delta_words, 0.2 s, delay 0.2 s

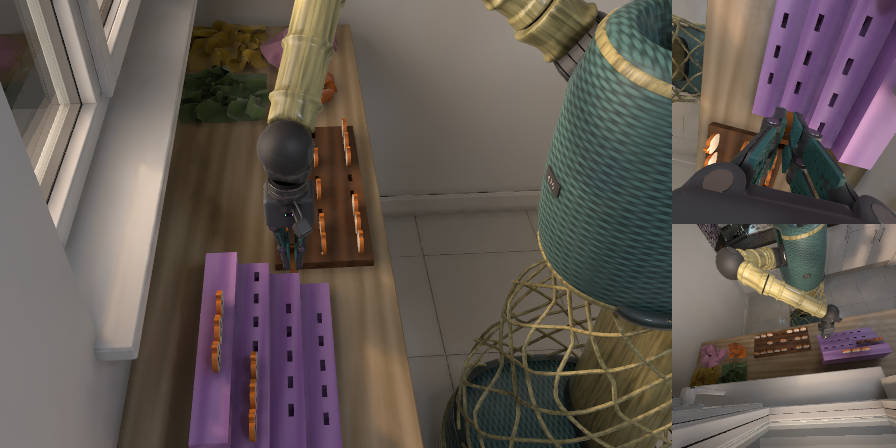R -70 873 841, 1 100 1, -100 1 -7, 7. Camera 1026, 1 69 72, 100 -1 0

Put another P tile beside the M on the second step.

R left 34 up 8 near 94 tipaway 0 close 7
